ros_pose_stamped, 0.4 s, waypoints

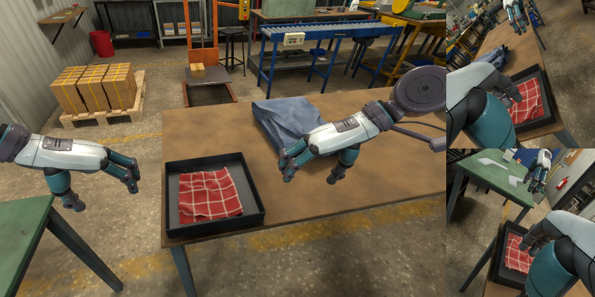R 508 -286 216, 4 14 -99, 21 97 15, 91, tips 21 2 153, 30 113 155, 6 113 155. L 544 174 222, 2 -10 -100, -22 97 -10, 90, tips 21 -3 154, 30 -113 155, 6 -113 154. Base. Head -12 41. Camera 218 -16 599, 74 -15 -66, -20 -98 0
right_pose: {position: {x: 0.5084, y: -0.2862, z: 0.2164}, orientation: {x: 0.105, y: 0.992, z: 0.074, w: 0.011}}
right_gripper: {position: 0.0905}
right_thumb: {thumb_x: 0.0209, thumb_y: 0.0023, thumb_z: 0.1535}
right_index: {index_x: 0.0298, index_y: 0.1133, index_z: 0.1551}
right_middle: {middle_x: 0.0057, middle_y: 0.1132, middle_z: 0.1546}
left_pose: {position: {x: 0.5439, y: 0.1739, z: 0.2216}, orientation: {x: -0.109, y: 0.993, z: -0.048, w: 0.004}}
left_gripper: {position: 0.0896}
left_thumb: {thumb_x: 0.0214, thumb_y: -0.0029, thumb_z: 0.1535}
left_index: {index_x: 0.0300, index_y: -0.1130, index_z: 0.1548}
left_middle: {middle_x: 0.0060, middle_y: -0.1129, middle_z: 0.1543}
base: {forward: 0.0000, left: 0.0000, turn_left: 0.000}
head: {pan: -0.202, tilt: 0.721}

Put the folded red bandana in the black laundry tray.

right_pose: {position: {x: 0.5081, y: -0.2864, z: 0.2164}, orientation: {x: 0.105, y: 0.992, z: 0.074, w: 0.010}}
right_gripper: {position: 0.0902}
right_thumb: {thumb_x: 0.0210, thumb_y: 0.0033, thumb_z: 0.1535}
right_index: {index_x: 0.0297, index_y: 0.1127, index_z: 0.1551}
right_middle: {middle_x: 0.0058, middle_y: 0.1134, middle_z: 0.1546}
left_pose: {position: {x: 0.5434, y: 0.1757, z: 0.2216}, orientation: {x: -0.108, y: 0.993, z: -0.047, w: 0.003}}
left_gripper: {position: 0.0897}
left_thumb: {thumb_x: 0.0214, thumb_y: -0.0032, thumb_z: 0.1535}
